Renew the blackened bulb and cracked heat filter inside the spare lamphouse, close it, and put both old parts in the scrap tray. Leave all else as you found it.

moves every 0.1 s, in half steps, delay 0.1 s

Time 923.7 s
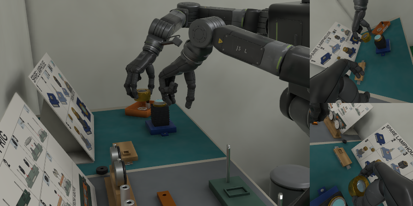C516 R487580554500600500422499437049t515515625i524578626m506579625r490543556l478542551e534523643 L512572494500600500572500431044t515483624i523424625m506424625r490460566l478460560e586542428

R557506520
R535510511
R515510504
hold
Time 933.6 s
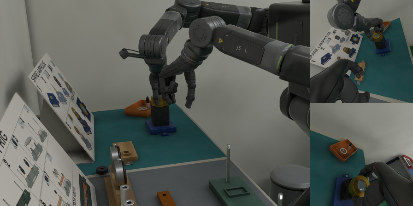C516 R499587558500600500538500592049t515515624i525578626m507579625r490541557l478541551e527518597 L512571494500600500572500431044t515483624i523424625m506424625r490460566l478460560e586542428

R501498502498618501500e495522521
R501500502498620501500
R501500502498620501500
R501500502497620500500
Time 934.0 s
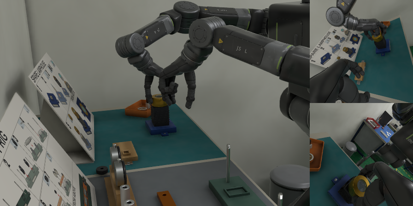C516 R499587558500600501593500536049t516515624i525578626m507579625r490543556l478541551e526523600 L512572494500600500572500431044t515483624i523424625m506424625r490460566l478460560e586542428

R501500502497618500500
R501500502498620501500
R501500502498618501500
R501498502498604501500
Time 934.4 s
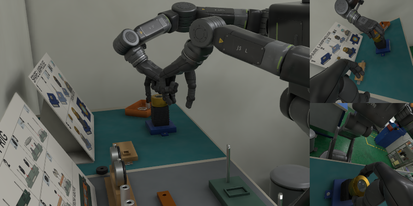C516 R499588558500600501590500456049t516515624i525578626m507579625r490543556l478541551e527524618 L512572494500600500572500431044t515483624i523424625m506424625r490460566l478460560e586542428

R501498502498582501500
R500498500498554501500
hold
R500498500500508500500
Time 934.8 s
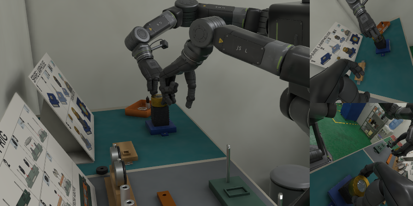C516 R499588558500600500551500414049t516515624i525578626m507579625r490543556l478541551e531521634 L512572494500600500572500431044t515483624i523424625m506424625r490460566l478460560e586542428

hold
hold
Rt501513498i499493499m499494498
Rt500505500i500498500m500498500
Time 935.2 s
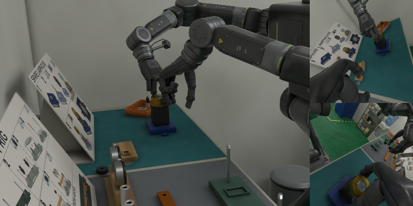C516 R499588558500600500547500412049t516515624i525578626m507579625r490543556l478541551e531520635 L512572494500600500572500431044t515483624i523424625m506424625r490460566l478460560e586542428

Rt500499500i500501500m500501500
R503498500498494501500t500499500i500501500
R503498500498476501500t500499500i500502500m500502500
R501500502500454500500t499498500i500502500m500503500
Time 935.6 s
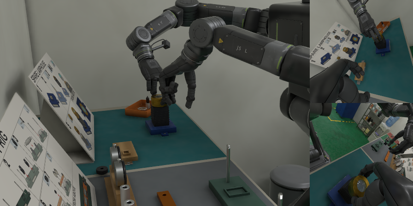C516 R499588558500600499550500413052t516513624i525580626m507580625r490543556l478541551e531520635 L512572494500600500572500431044t515483624i523424625m506424625r490460566l478460560e586542428

R502500499503424500500t499495500i500506500m500506500r500499501l500499501
R502500499501400502500i499505500m500504500r500499502l500499504
R503498498500386500500t499497500r500498506l500499503
R503498500502380499500r500499504l501499506
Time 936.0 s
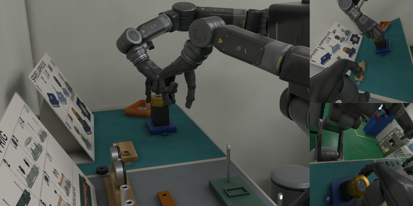C516 R499588558499600499588500452062t515508624i524585626m507586625r490542558l478540553e527524623 L512572494500600500572500431044t515483624i523424625m506424625r490460566l478460560e586542428

R504496502503378500500r500497504
R504496502501378502500t500501500r500498503l501499504
R504498502501380502500r500499503l500500502e505482425
R502498503503380500500l500500501
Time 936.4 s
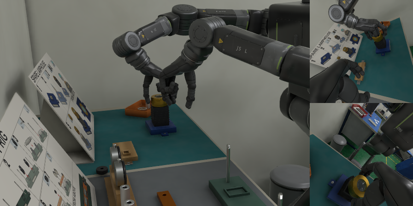C516 R499588557500600499595501531062t515508624i524585626m507586625r490539563l479539559e526525604 L512572494500600500572500431044t515483624i523424625m506424625r490460566l478460560e586542428

R501496504503380500500
R502498503501378502500r500501501
R501496502501378502500r500501501
R502498503501380502500r500501501
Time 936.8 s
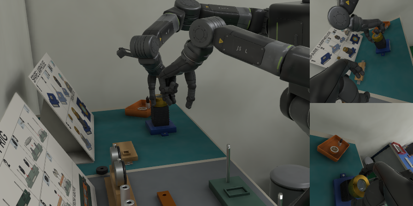C516 R499588557500600499542501591062t515508624i524585626m507586625r490540565l479539559e527520597 L512572494500600500572500431044t515483624i523424625m506424625r490460566l478460560e586542428

R502498503501380502500r500500501
R502498503500380500500
R501498502500382500500e507462554
R501498502500382500500
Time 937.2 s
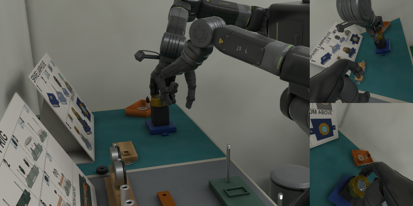C516 R499588558500600500462500592062t515508624i524586626m507586625r490540566l479539559e528513603 L512572494500600500572500431044t515483624i523424625m506424625r490460566l478460560e586542428

R502498503500380500500
R502498503500380500500
R502496503500382500500e521484596
R502498503498382501500
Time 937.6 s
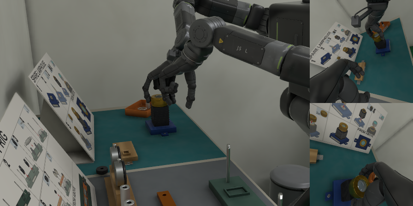C516 R499588558500600500406500535062t515508624i524586626m507586625r490540566l479539559e530507618 L512572494500600500572500431044t515483624i523424625m506424625r490460566l478460560e586542428

R501498502498382501500
R501498502498386501500t500503500i500498500m500497500
R500496503498406501500t500505500i500496500m500495500
R500496503498430501500t500505500i500496500m500495500e518518551
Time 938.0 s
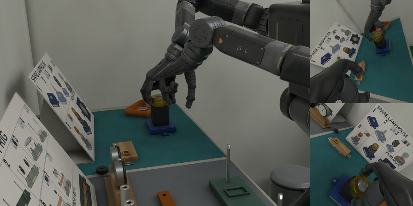C516 R499588558500600501409500458059t515510624i524585626m507584625r490540566l479539559e535507637 L512572494500600500572500431044t515483624i523424625m506424625r490460566l478460560e586542428

R500496503497462500500t500504500i500495500m500495500
Rt500504500i500495500m500498500
R500498500t500504500i500499500m499500500
R503498500500504500500t500505499i500498499m500497499
